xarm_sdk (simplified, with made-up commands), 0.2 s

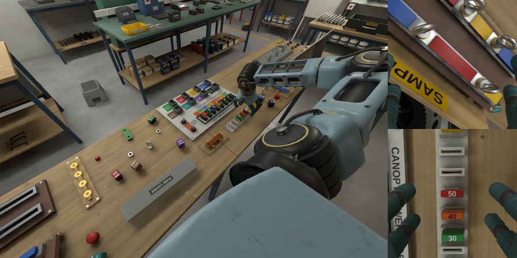R 308 -620 951, -1 -37 -93, -100 1 0, 72, tips 19 -44 131, 19 44 131, -19 44 131, -19 -44 131. L 336 397 1083, 0 0 -100, 68 -73 0, 112, tips 19 66 131, 19 -66 131, -19 -66 131, -19 66 131. Base. Head -45 51. Camera 105 -54 1446, 45 -44 -78, -70 -71 0
right.set_servo_cartesian([308.1, -619.8, 951.3, 180.0, -22.0, -90.8])
right.set_gripper_position(549)
right.move_thumb(18.6, -44.0, 131.3)
right.move_index(18.6, 44.3, 131.2)
right.move_middle(-18.6, 44.1, 130.8)
right.move_ring(-18.6, -44.2, 131.2)
left.set_servo_cartesian([335.7, 397.3, 1083.5, -179.9, 0.1, 43.1])
left.set_gripper_position(850)
left.move_thumb(18.6, 66.1, 131.1)
left.move_index(18.6, -66.1, 131.0)
left.move_middle(-18.6, -66.1, 131.0)
left.move_ring(-18.6, 66.1, 131.0)
base.move(0.0, 0.0, 0.0)
head.move(-44.7, 50.8)

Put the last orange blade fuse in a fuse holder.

right.set_servo_cartesian([308.5, -619.3, 938.0, 179.9, -22.0, -90.9])
right.set_gripper_position(383)
right.move_thumb(18.6, -32.7, 131.3)
right.move_index(18.6, 32.4, 131.2)
right.move_middle(-18.6, 31.2, 130.8)
right.move_ring(-18.6, -32.3, 131.2)
left.set_servo_cartesian([335.9, 397.1, 1083.4, -179.9, 0.2, 43.1])
left.move_ring(-18.6, 66.2, 131.0)
base.move(0.0, -0.1, 0.0)
